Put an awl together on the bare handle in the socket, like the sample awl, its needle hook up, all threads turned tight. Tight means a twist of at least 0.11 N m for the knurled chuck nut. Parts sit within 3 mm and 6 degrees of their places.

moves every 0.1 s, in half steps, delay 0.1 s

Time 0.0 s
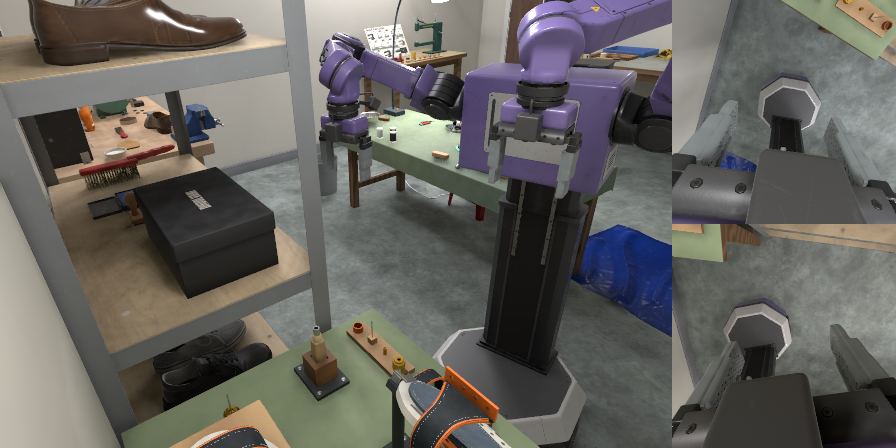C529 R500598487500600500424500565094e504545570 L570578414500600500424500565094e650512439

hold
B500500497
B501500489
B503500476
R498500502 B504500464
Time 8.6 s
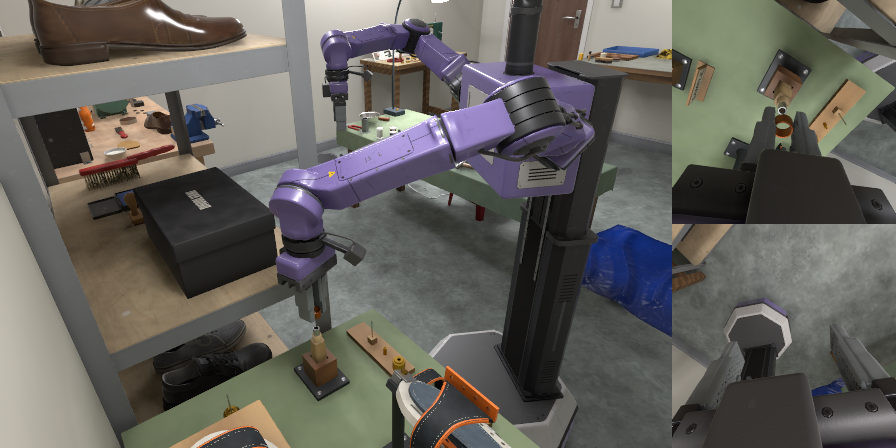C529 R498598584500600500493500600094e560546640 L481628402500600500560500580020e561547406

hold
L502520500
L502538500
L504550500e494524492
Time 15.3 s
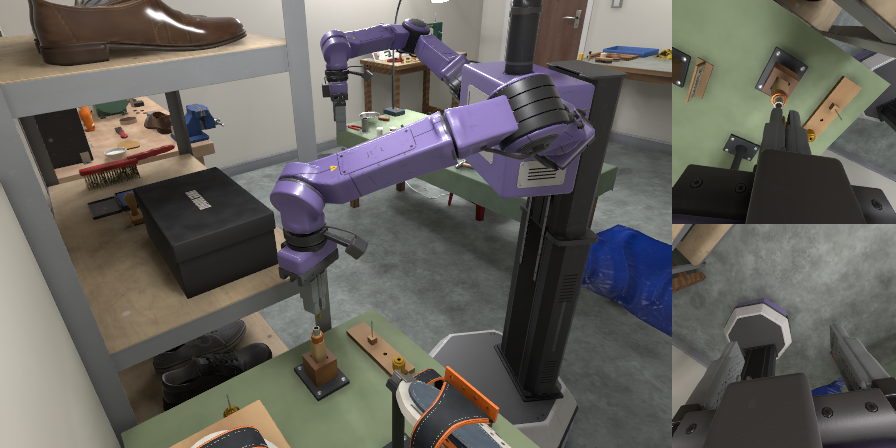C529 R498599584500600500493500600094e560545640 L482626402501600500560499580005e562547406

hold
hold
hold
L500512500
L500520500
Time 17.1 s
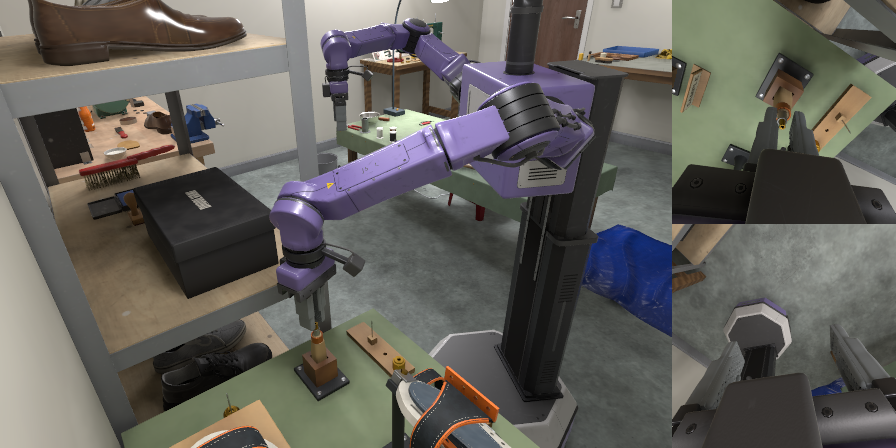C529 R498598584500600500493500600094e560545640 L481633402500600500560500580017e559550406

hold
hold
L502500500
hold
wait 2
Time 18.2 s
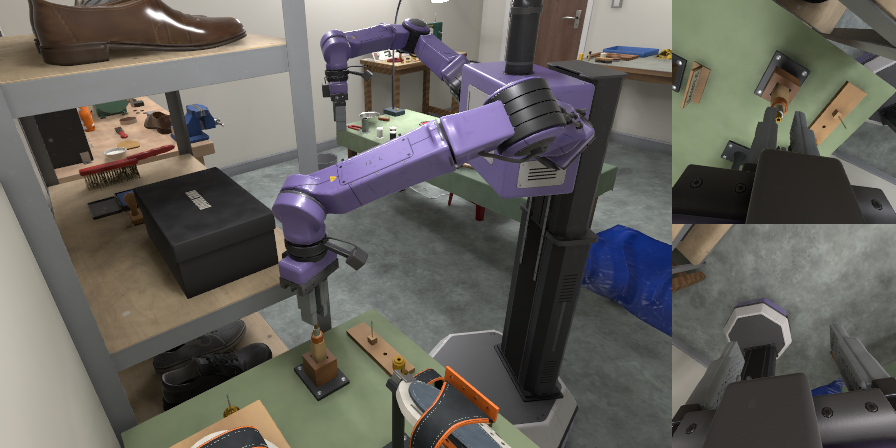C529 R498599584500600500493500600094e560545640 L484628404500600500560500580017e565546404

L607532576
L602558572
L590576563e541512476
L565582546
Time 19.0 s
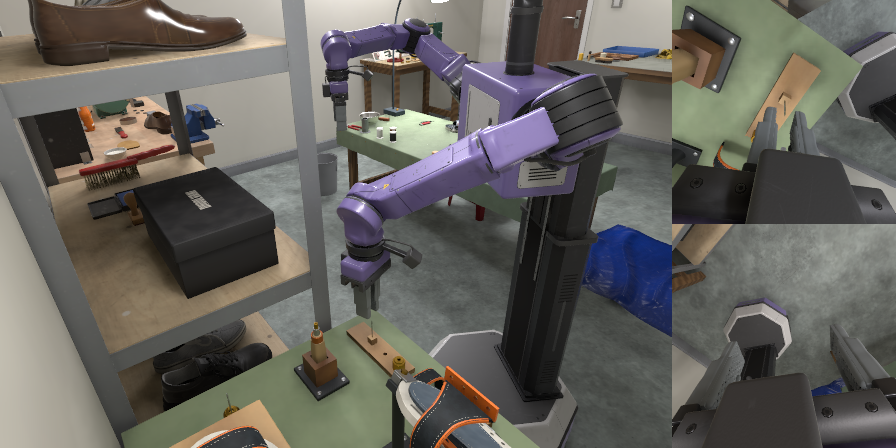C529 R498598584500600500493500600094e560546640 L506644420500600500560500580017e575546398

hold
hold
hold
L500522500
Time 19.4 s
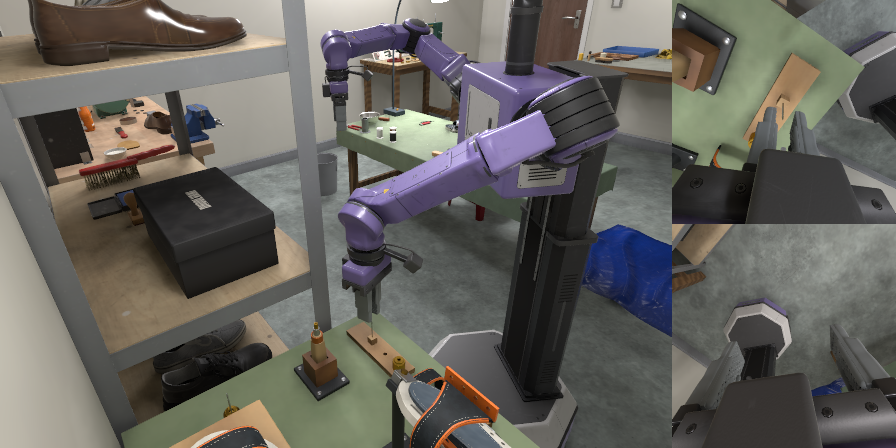C529 R498598584500600500493500600094e560546640 L507645420500600500560500580017e575547398

L500542500
L500554500
L500550500
L500534500
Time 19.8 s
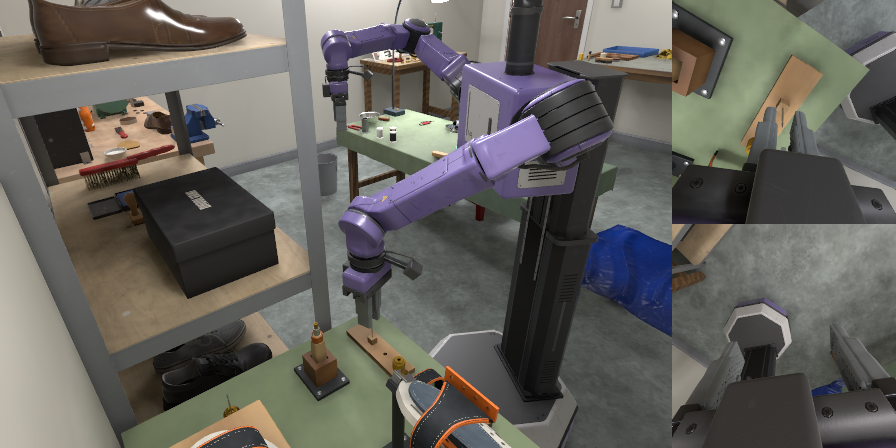C529 R498598584500600500493500600094e560546640 L507650420500600500560500580017e573548399

hold
hold
L500502500500500502482
hold
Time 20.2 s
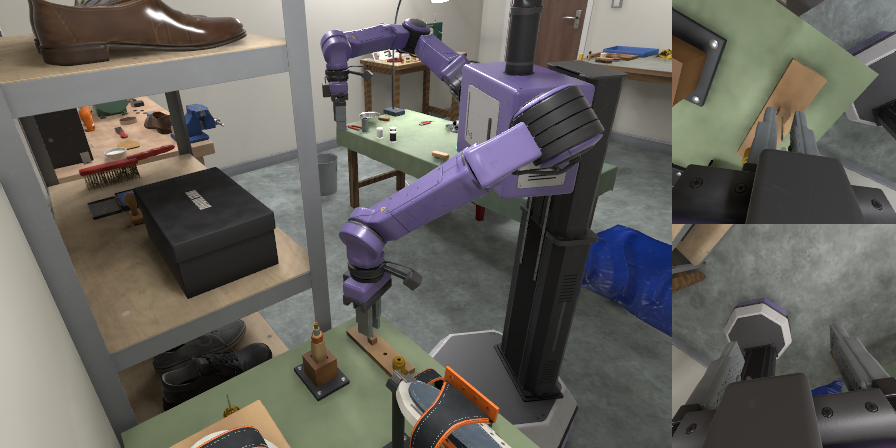C529 R498598584500600500493500600094e560546640 L507654420500600500560500580017e571549399

L500500500500500500500
Le504506496
hold
hold
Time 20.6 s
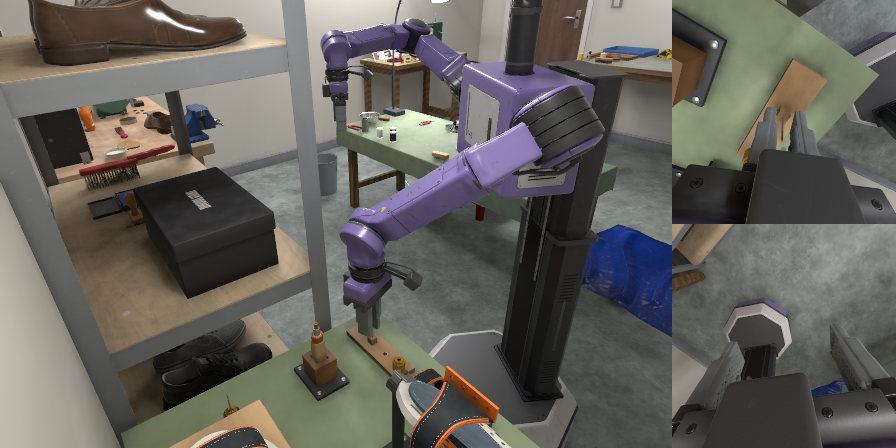C529 R498599584500600500493500600094e560546640 L506654420500600500560500580002e571550399

hold
hold
L500476500
L500448500
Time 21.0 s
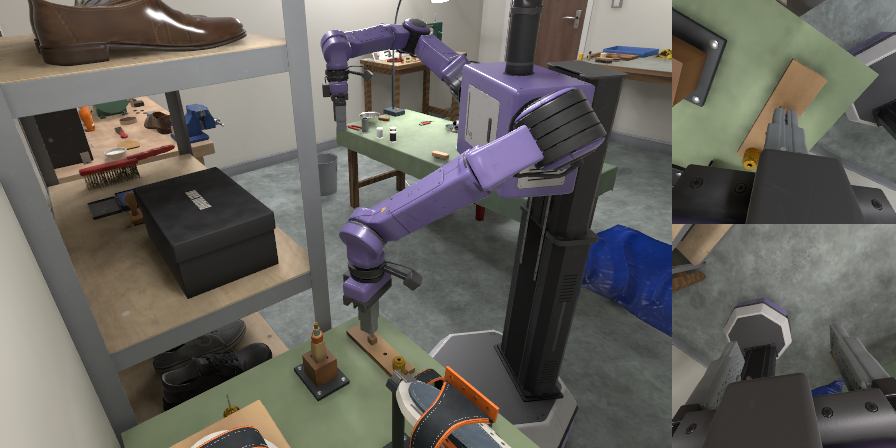C529 R498598584500600500493500600094e560546640 L507654420500600500560500580001e571550398

L500414500
L500390498e544464495
L494376494e542462499
L483372489e534464504
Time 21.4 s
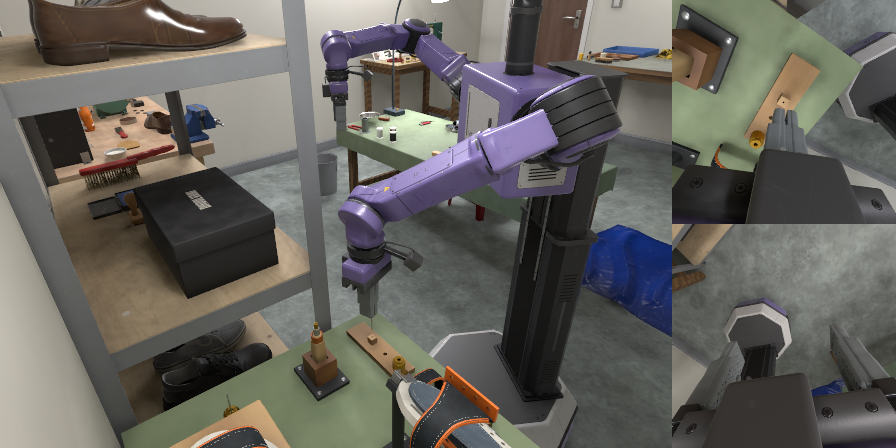C529 R498598584500600500493500600094e560546640 L506641420500600500560500580001e575546398

L464380474e513468511
L446392461
L425414446
L410438437
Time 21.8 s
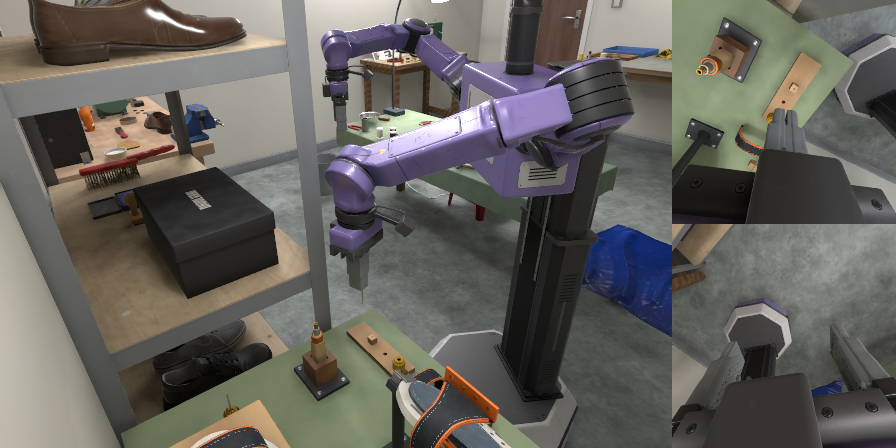C529 R498598584500600500493500600094e560545640 L499621415500600500560500580001e578540400

L402460432
L402478432
L423500447
L446518463
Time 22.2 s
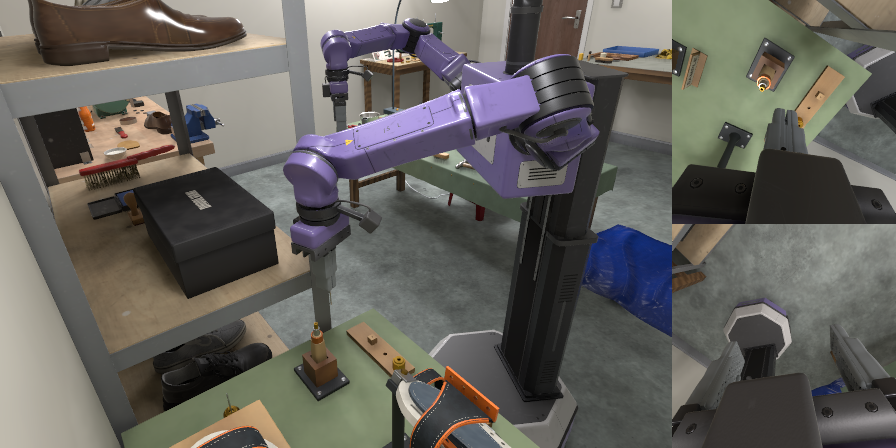C529 R498599584500600500493500600094e560545640 L486616405501600500560499580001e569541404

L473520480
L487514491
L496506496
hold
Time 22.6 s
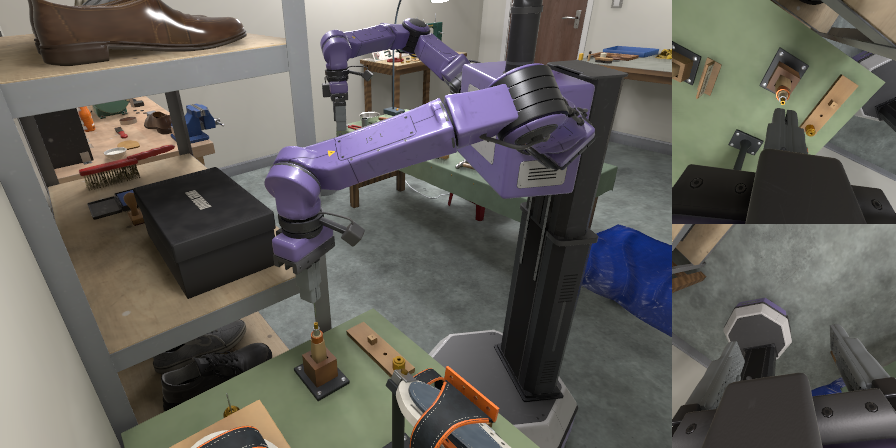C529 R498598584500600500493500600094e560545640 L481619402501600500560500580001e562544407

hold
L500510500
L500516500
L500520500
L500520500
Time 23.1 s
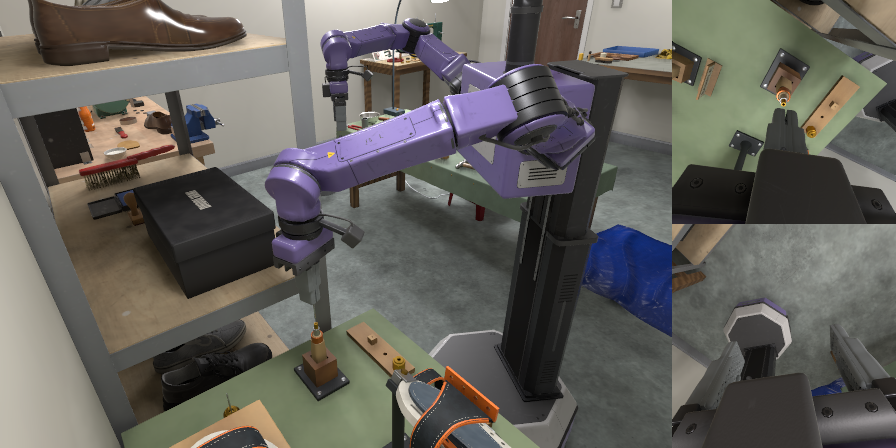C529 R498598584500600500493500600094e560545640 L481620402500600500560500580001e562544407

L500518500
L502516500
hold
L500506500
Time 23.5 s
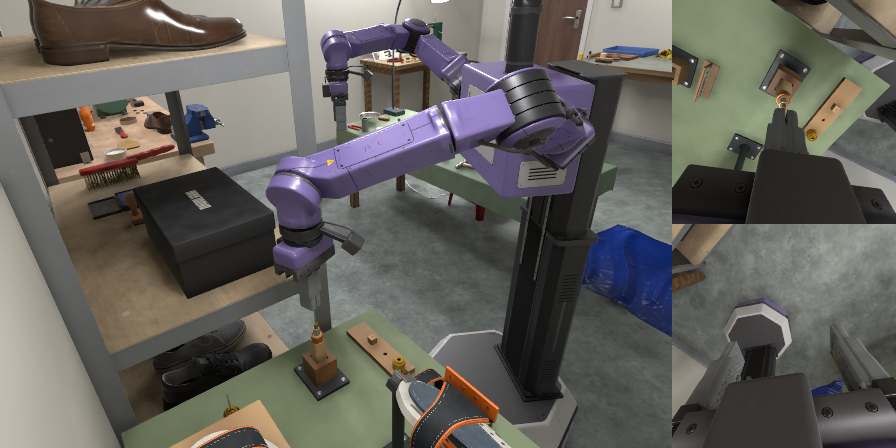C529 R498599584500600500493500600094e560545640 L481623402500600500560500580001e561545407

L500502500e502506496
hold
hold
hold
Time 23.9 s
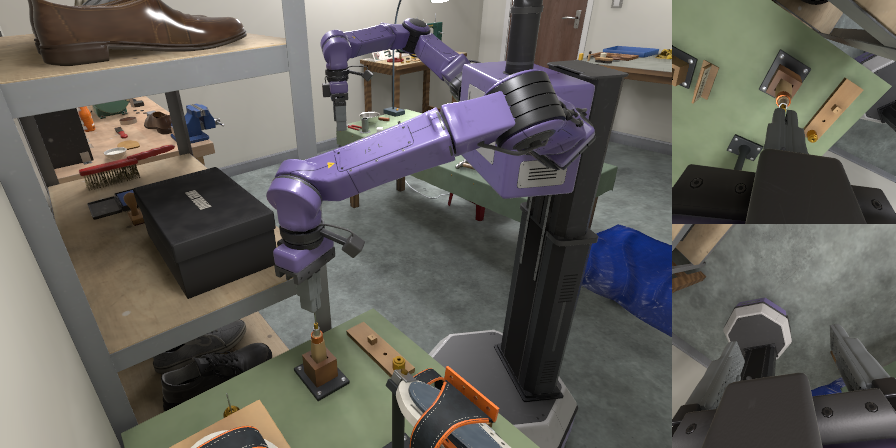C529 R498599584500600500493500600094e560545640 L481624402500600500560500580001e561546407

hold
L500512500
L500522500
L500528500
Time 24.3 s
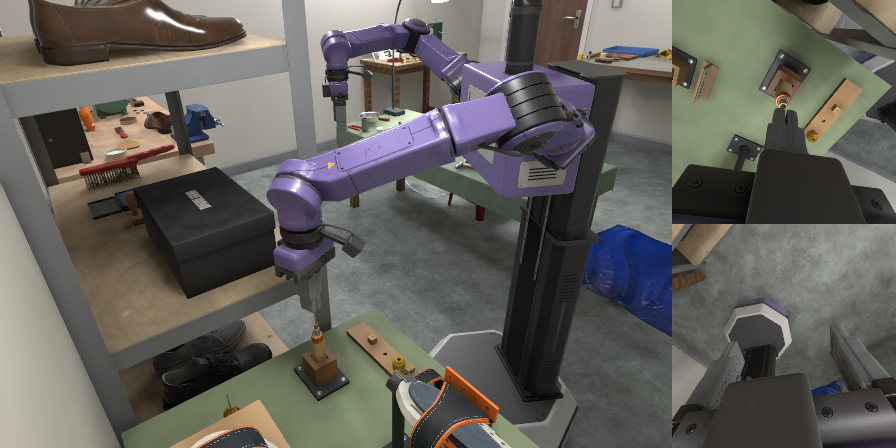C529 R498598584500600500493500600094e560545640 L481624402500600500560500580001e561546406

L500526500500500500515
L500518500
hold
hold
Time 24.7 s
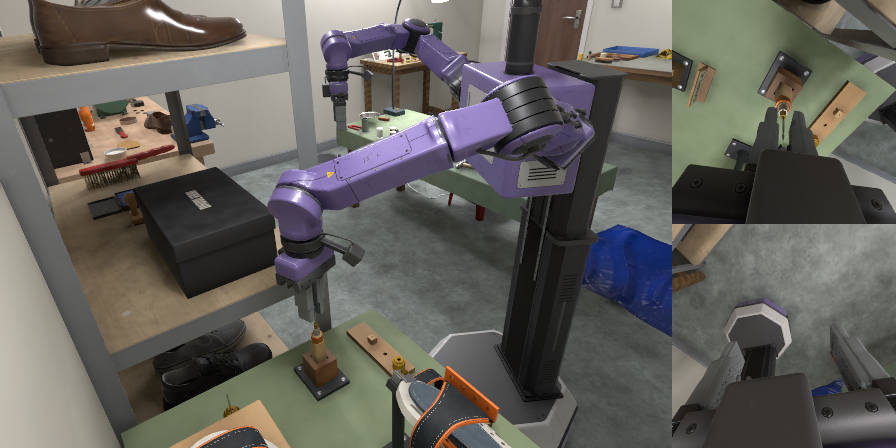C529 R498598584500600500493500600094e560545640 L481628402500600500560500580016e561547406

hold
hold
L500470500
L506440500
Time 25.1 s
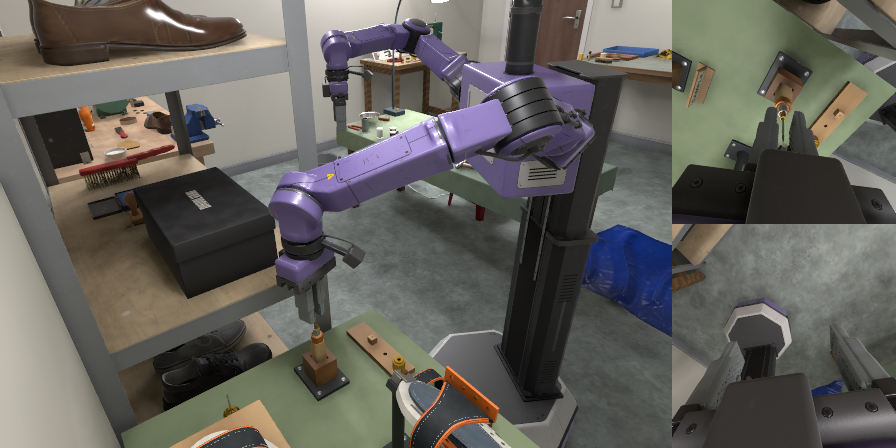C529 R498598584500600500493500600094e560545640 L481628402500600500560500580016e561547406

L534426500
L570434498500500500518e580470463
L608466496
L630498494
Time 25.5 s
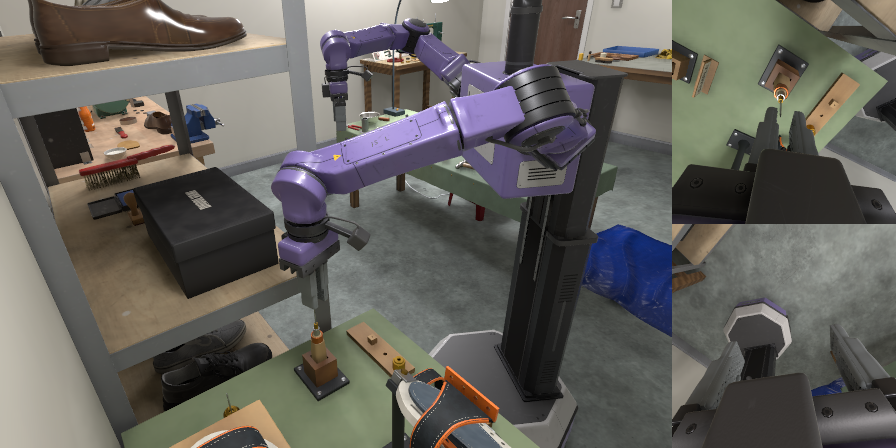C529 R498599584500600500493500600094e560545640 L487618402500600500560500580033e571542402

L640526496
L636542498e633552438
L610550503e609570447
L581556507e585616449
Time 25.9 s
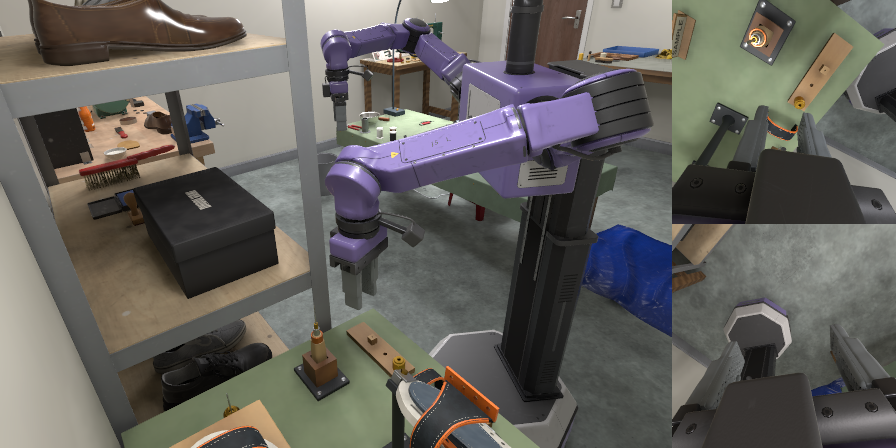C529 R498598584500600500493500600094e560545640 L508621400499600500560501580034e591548392

L556558507e563676454
L544564503e548704469
L530586498e535652484
L520606495e516572495
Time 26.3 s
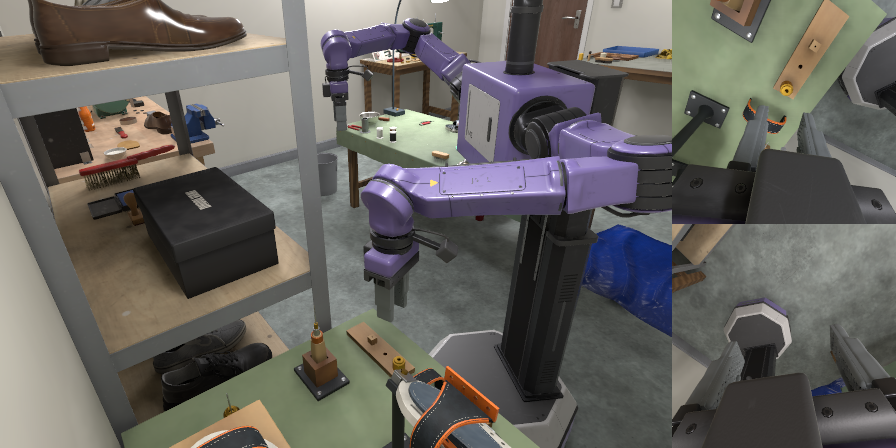C529 R498599584500600500493500600094e560546640 L517630401500600500560500580034e600575387

L512610497e498502500
L504596500e488472499
L500562500e486474499
L500534500e492486498
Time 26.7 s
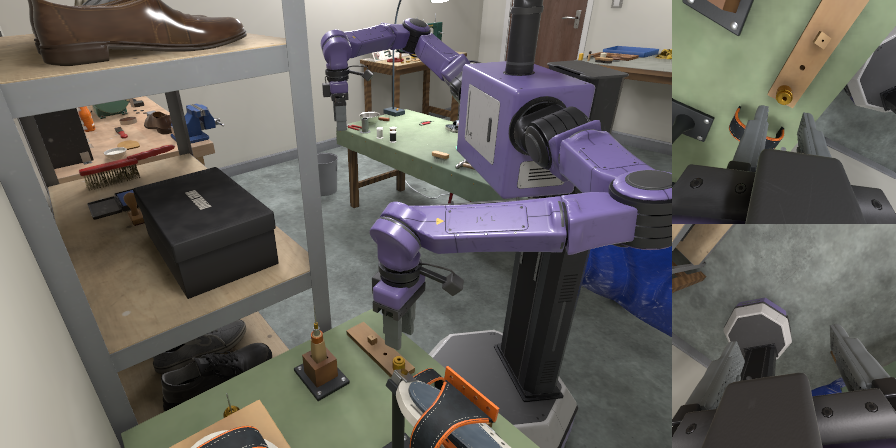C529 R498599584500600500493500600094e561546640 L519646401501600500560500580034e599574387

hold
hold
hold
hold
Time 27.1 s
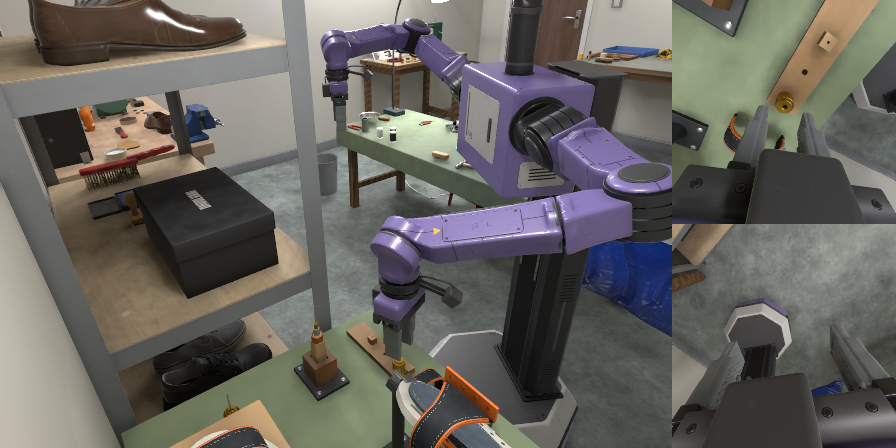C529 R498598584500600500493500600094e560546640 L519649401500600500560500580034e599573387

L498528502
L498552502
L498566502
L498562502
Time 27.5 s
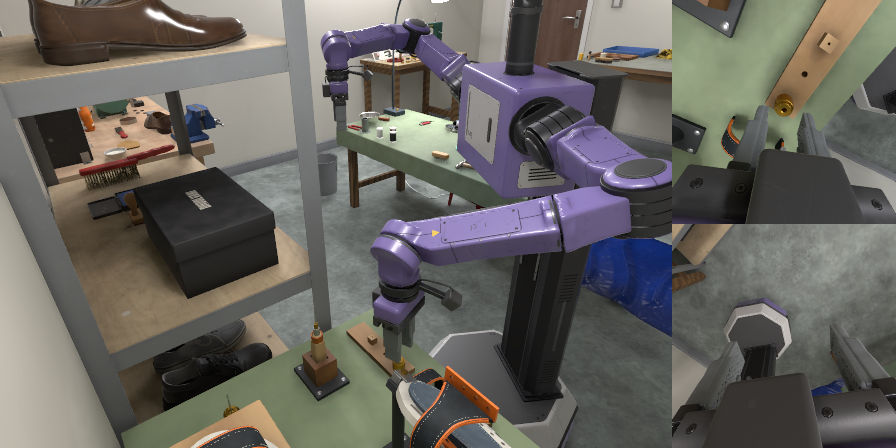C529 R498598584500600500493500600094e560546640 L519653401501600500560500580034e595569387

L498542502
hold
hold
L500502500500500502466
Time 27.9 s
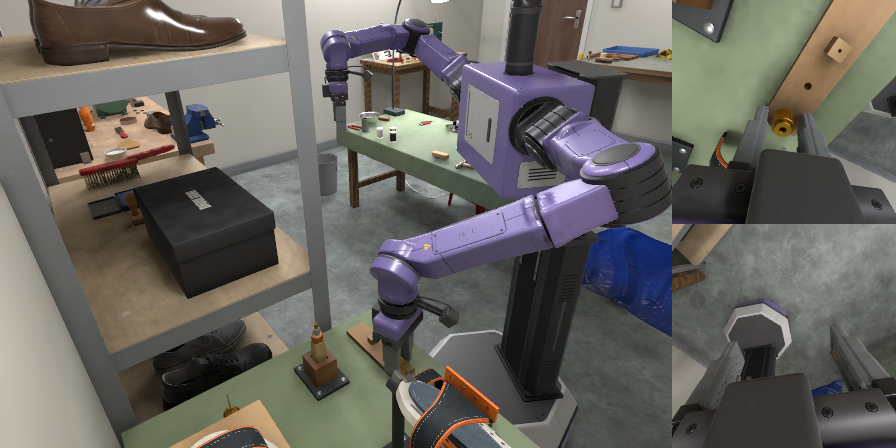C529 R498599584500600500493500600094e560546640 L519660401501600500560500580034e592567388

L500500500
hold
hold
hold
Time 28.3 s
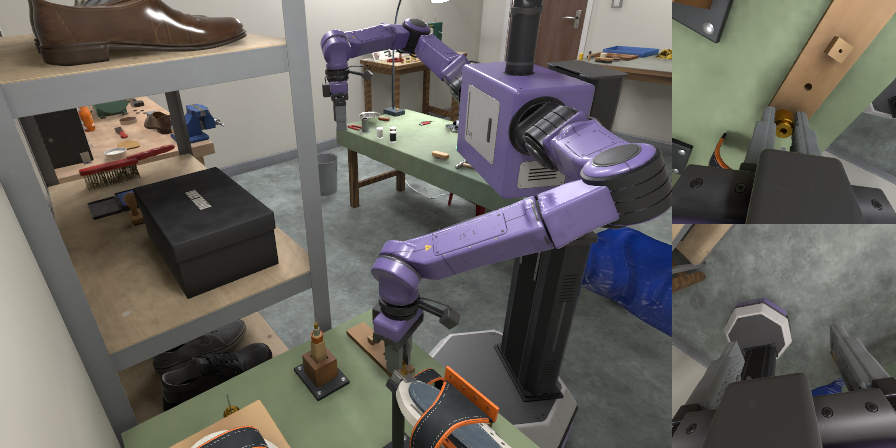C529 R498598584500600500493500600094e560546640 L519660401500600500560500580020e592567388

hold
L500470500e518512497
L500438500500492500500e536528494
L500396500500456500500e552552493
L498370502500414500500e544552495
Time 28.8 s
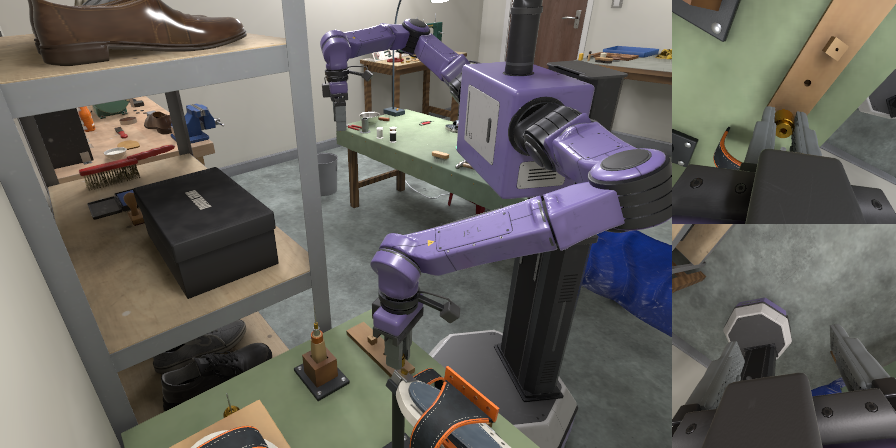C529 R498598584500600500493500600094e560546640 L518653401500600500556500583020e597571387

L490354501500380500500e522524499
Re500500500 L480350499500364498500e494484500
L458354499500358498500e462434506
L432368498500356498500
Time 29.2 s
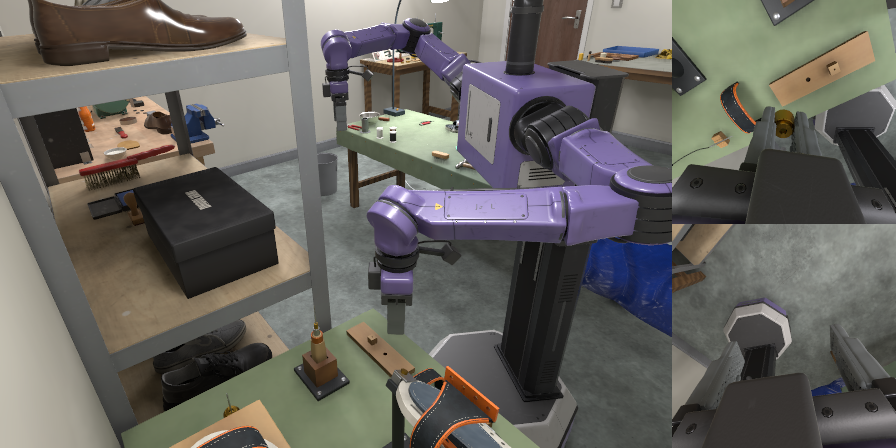C529 R498598584500600500493500600094e560545640 L516631401500600500492500600020e598572387

L400394502500356500500
L376422501500354500500
L360448500500354502500
L356470501500354502500
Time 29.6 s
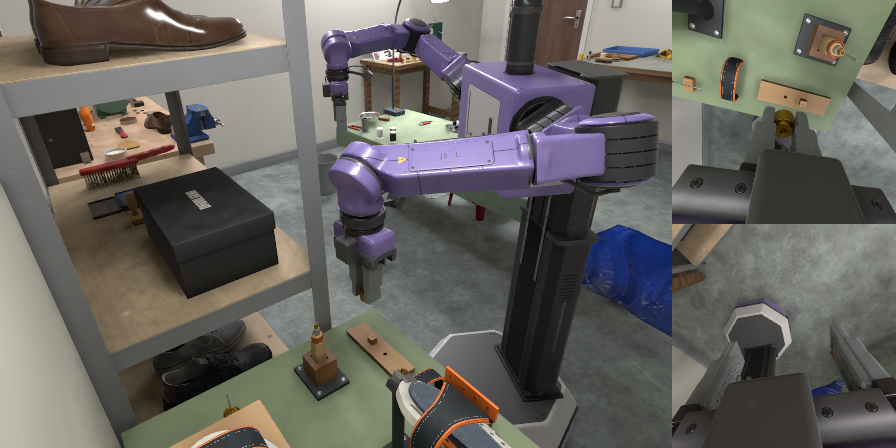C529 R498598584500600500493500600094e560545640 L499616401502600500424501565020e581550394

L380496501498356504500e381448579
L412516501498356504500e412474563
L452520499498356504500e446482543
L478514497498362502500e470480534
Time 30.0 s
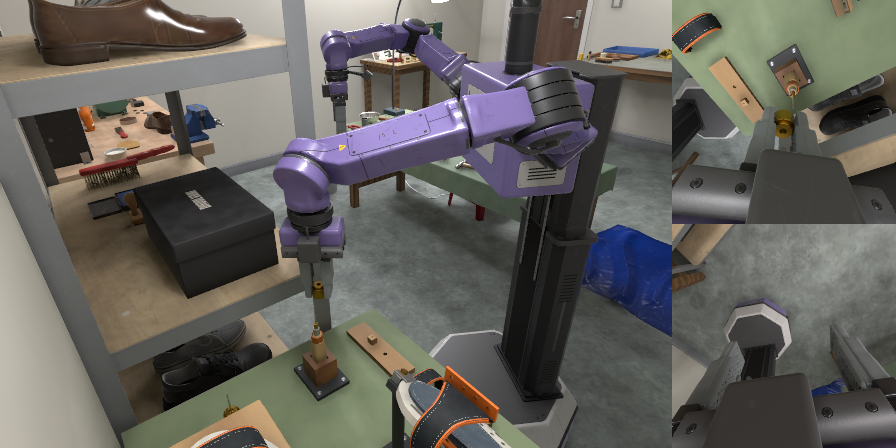C529 R498599584500600500493500600094e560545640 L484616401501600500400501503020e567544404

L494506496500398502500
L498502498500440502500
L500500500
hold
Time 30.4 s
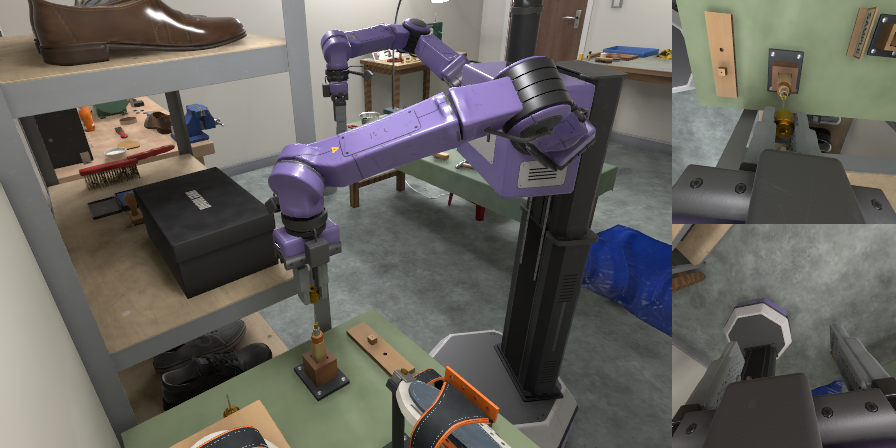C529 R498598584500600500493500600094e560545640 L482617401500600500413500451020e563541408

hold
hold
L502518500
L500538500
L500558500
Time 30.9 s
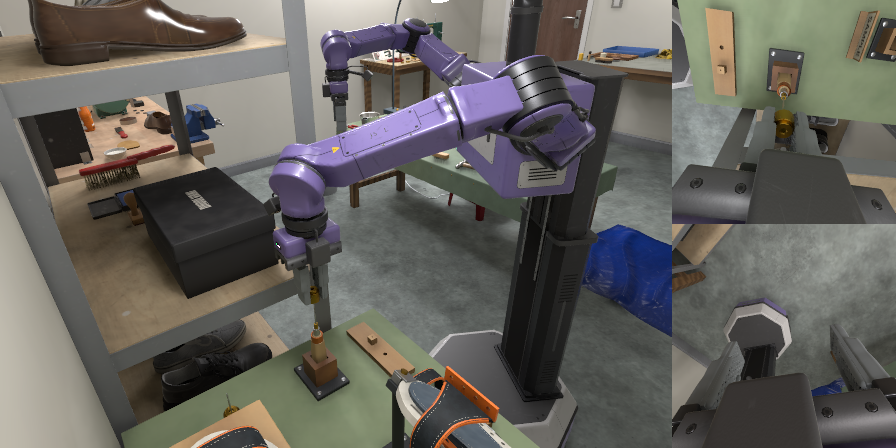C529 R498598584500600500493500600094e560545640 L482618401500600500413500451020e563542408

L500566500
L500564500500500500500
L500556500
L500540500
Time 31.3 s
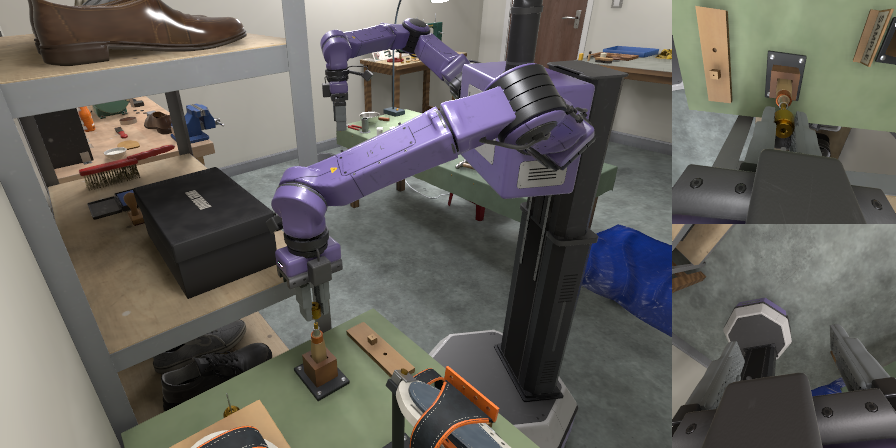C529 R498598584500600500493500600094e560545640 L482628401500600500413500451020e561545408

L500526500e496514496
L500520500e498514494
L502518500
hold
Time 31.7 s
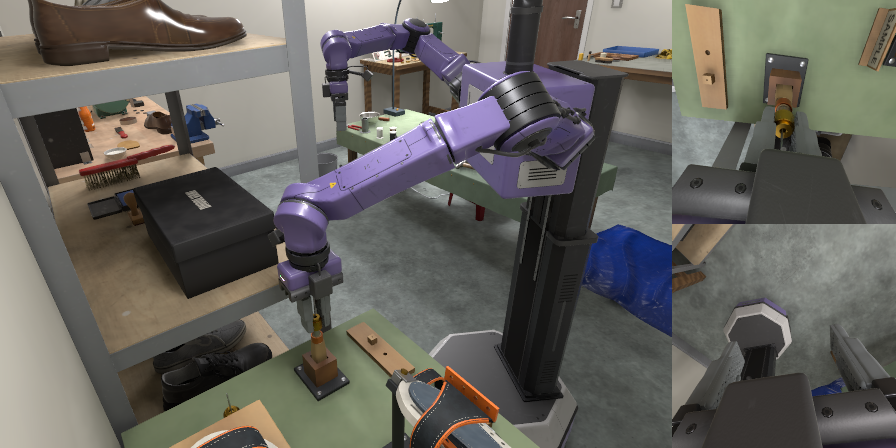C529 R498599584500600500493500600094e560545640 L482633401500600500413500451020e560547407

hold
hold
hold
hold
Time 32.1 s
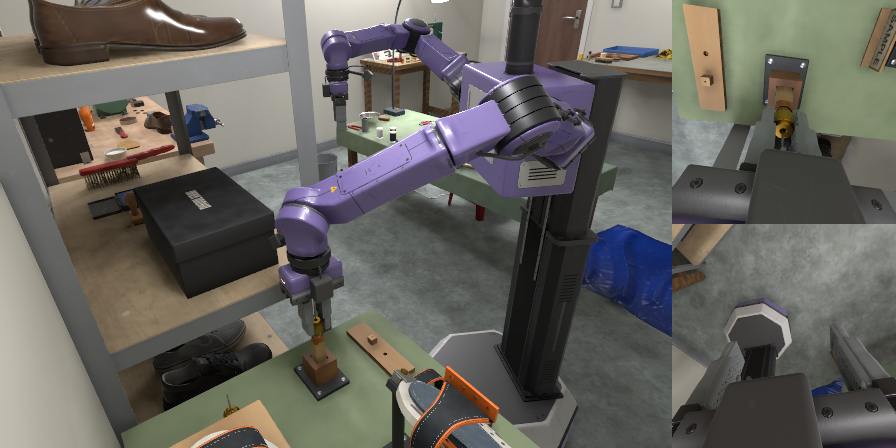C529 R498598584500600500493500600094e560545640 L482634401500600500413500451020e560547407

hold
L500502500500546500500
L500502500500592500500
L500502500500630500500e509526479
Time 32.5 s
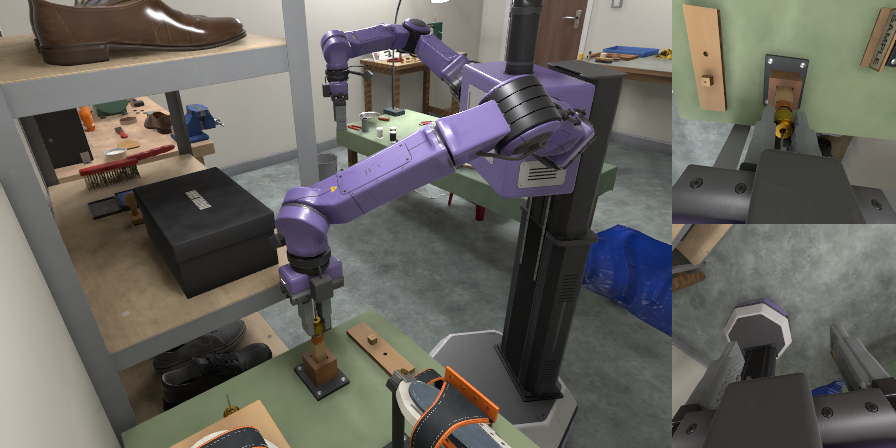C529 R498598584500600500493500600094e560545640 L482634401500600500411500454020e560547407

L500502500500646500500
L500502500500652500500e511536475
L500502500500654500500
L500502500500654498500
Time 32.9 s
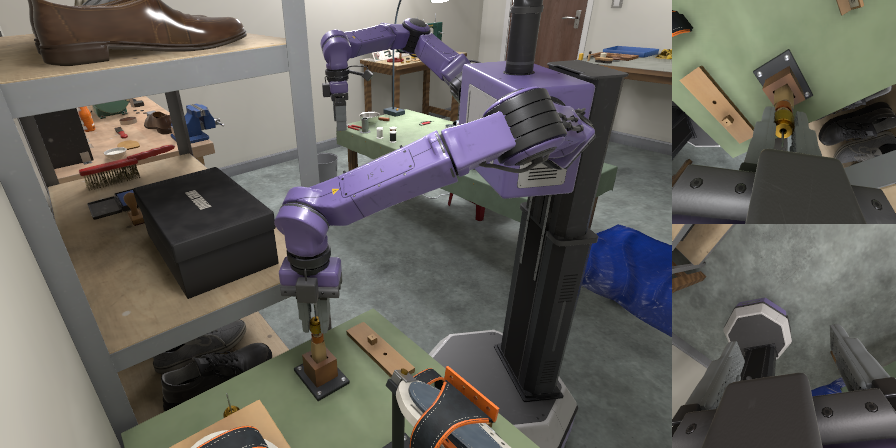C529 R498598584500600500493500600094e560545640 L482634401500600500403500524020e562551404

L500502500500654498500e507534484
L500502500500654498500
L502502500500654500500
L502502498500654500500
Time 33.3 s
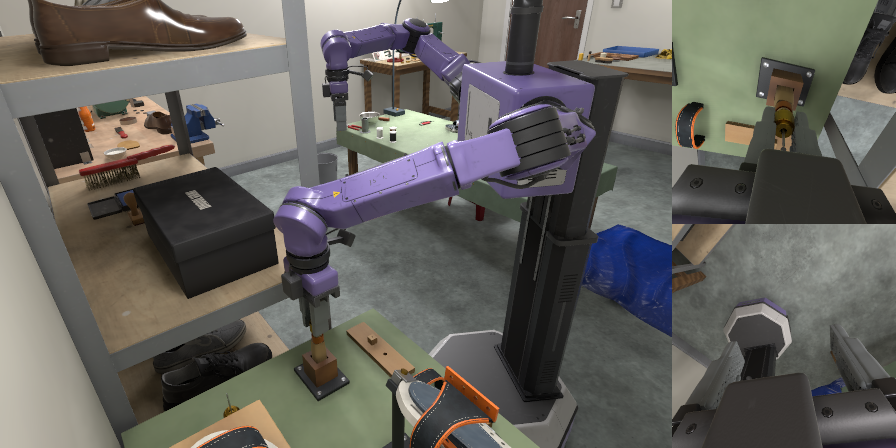C529 R498599584500600500493500600094e560545640 L482634401500600500461500592020e563557401

L502502498500654500500
L502502498500654498500e504524492
L500502498500652498500
L500502500498652498500
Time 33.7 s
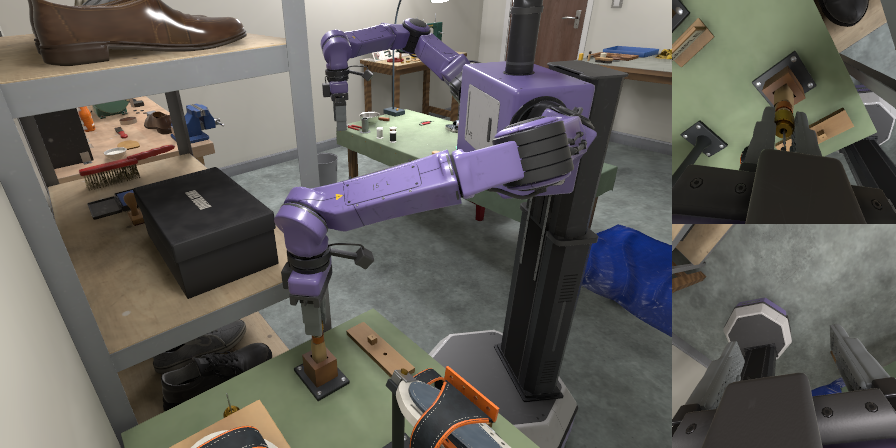C529 R498598584500600500493500600094e561545640 L482634401499600500531500595020e564559399

L502502500498652500500e504522492
L502502500500654500500
L502502498500654500500
L500502498500654500500
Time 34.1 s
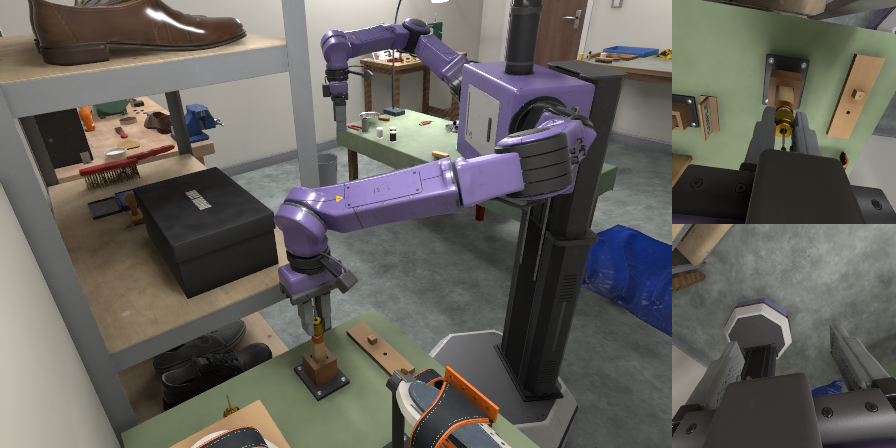C529 R498598584500600500493500600094e560545640 L482634401500600500595500532020e565563398

L500502498500652500500e500520496
L500502498498652500500
L500502498498652500500
L500502498498654500500e502520496
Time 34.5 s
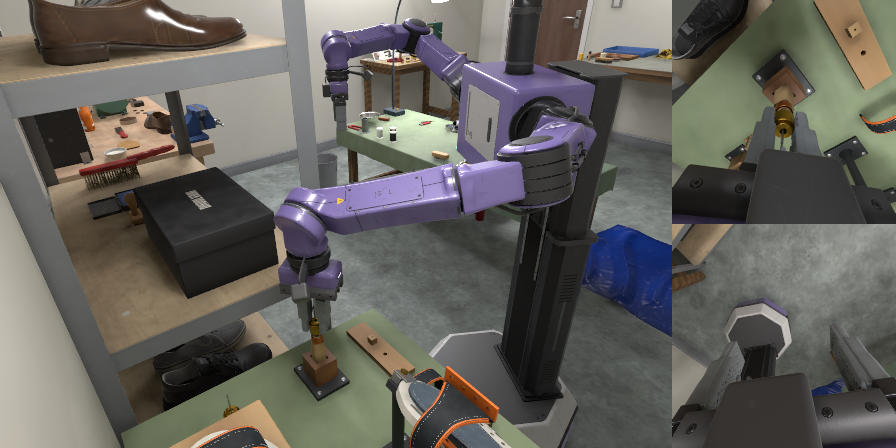C529 R498599584500600500493500600094e560546640 L482634401500600500588500453020e565566397

L500502498498654500500
L500502498500654500500
L500502498500646500500
L500502498500608500500
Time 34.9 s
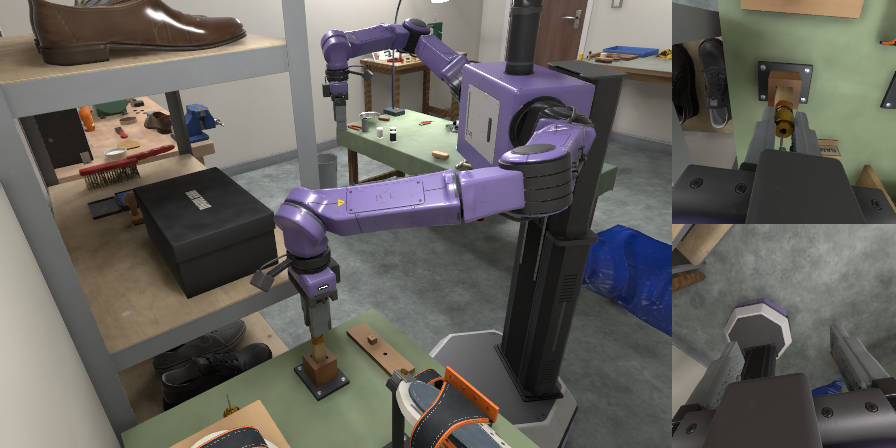C529 R498598584500600500493500600094e560545640 L482634401500600500525500403020e565568397

hold
hold
hold
L500502500
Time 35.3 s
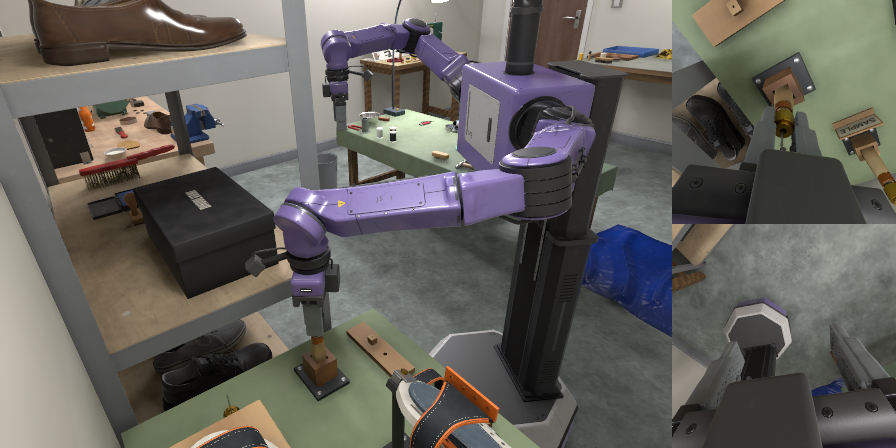C529 R498598584500600500493500600094e560545640 L482634401500600500489500401020e566569397

hold
L500502500500502500510
hold
L500502500500494500500
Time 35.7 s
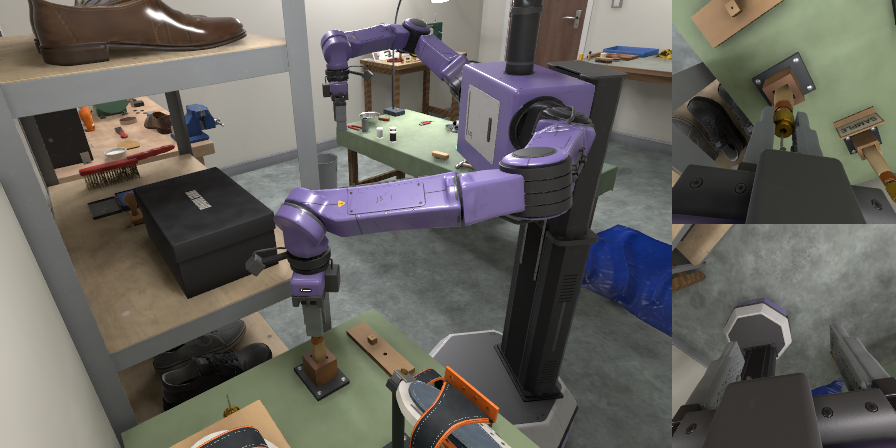C529 R498598584500600500493500600094e560545640 L482635401500600500488500401030e566569397

L500500500500454500500e498500500
L500500500498408500500
L500500500500370500500
L500500500500352500500e498488502
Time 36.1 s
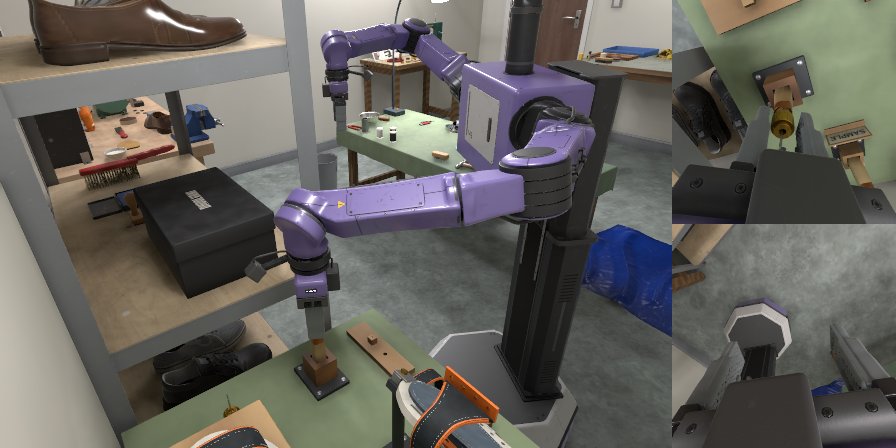C529 R498598584500600500493500600094e560545640 L482635401500600500524500403030e565568397

L500498500500346500500
L500500500500346500500
L500498500500346500500e496484504
L500500502500344500500
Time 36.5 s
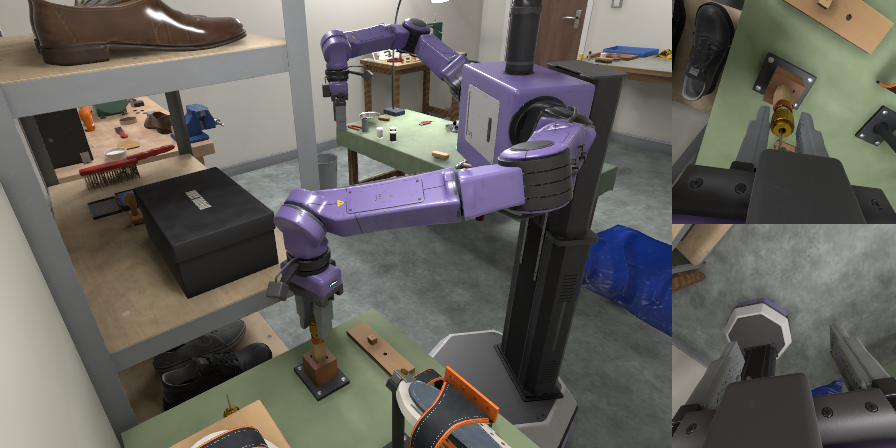C529 R498599584500600500493500600094e560545640 L482635401500600500588500452030e565566397

L500500502500344500500
L500500500500344500500e494486504
L500500500500344500500
L500500500500344500500
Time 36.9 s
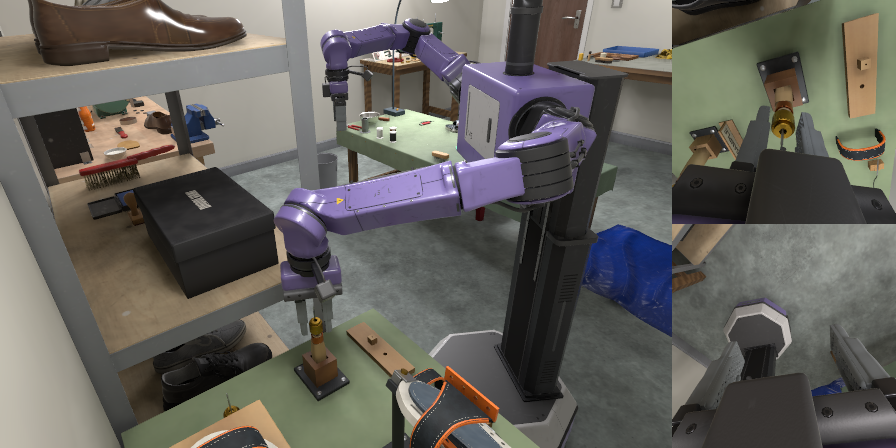C529 R498598584500600500493500600094e560545640 L482635401500600500594500533030e565563398

L500498500500344500500e496482506
L500498500500344500500
L500498500500344500500
L500500500500344500500e494480508
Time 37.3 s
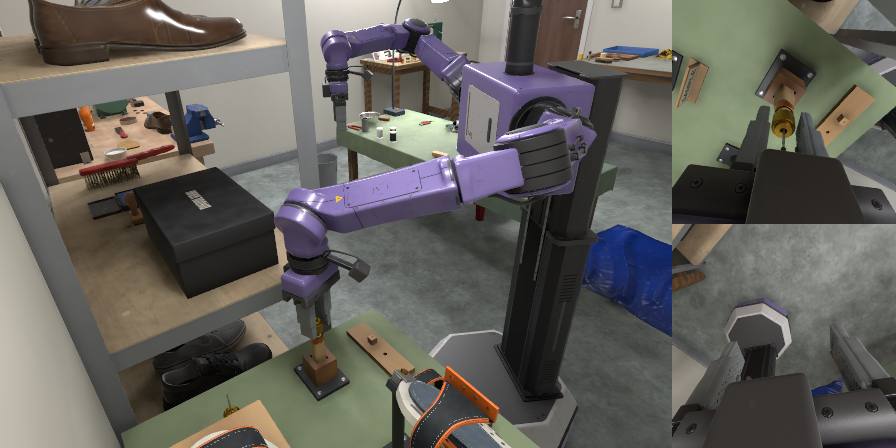C529 R498599584500600500493500600094e560546640 L482635401500600500548500588030e564561399

L500500500500344500500
L500500500500344500500
L502500500500344500500e495478510
L500498500500344500500
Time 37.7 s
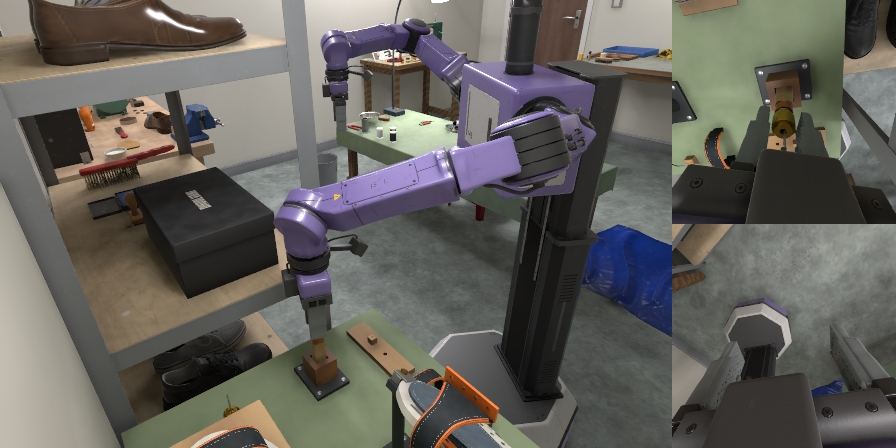C529 R498598584500600500493500600094e560545640 L482635401500600500467500594030e563557401

L502500500500344500500
L500500500500344500500e491470519
L500500500500346500500
L500498500500346502500e491472519
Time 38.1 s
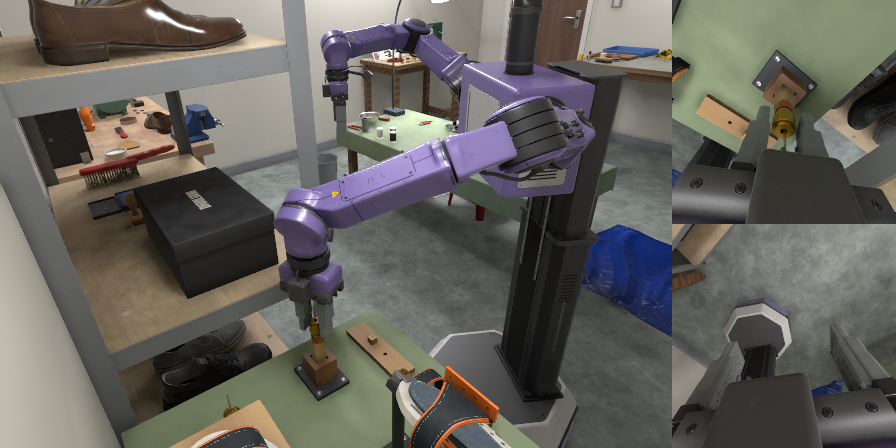C529 R498598584500600500493500600094e560545640 L482635401501600500404501529030e561552404

L500498500500344502500
L500500500500352500500e491474521
L500500498500390500500
L500500498500436500500
